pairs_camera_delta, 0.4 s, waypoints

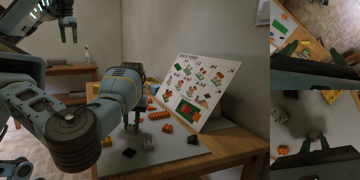R -13 138 629, -1 96 29, -97 -8 22, 31. L -368 -276 928, 0 95 30, -77 -19 61, 110. Base. Camera 347, 0 -95 -30

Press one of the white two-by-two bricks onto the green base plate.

R: position x=-1 y=-24 z=-5 rotation rx=+0.0 ry=-0.5 rz=-0.1 grip=-11 | L: position x=+0 y=+0 z=+0
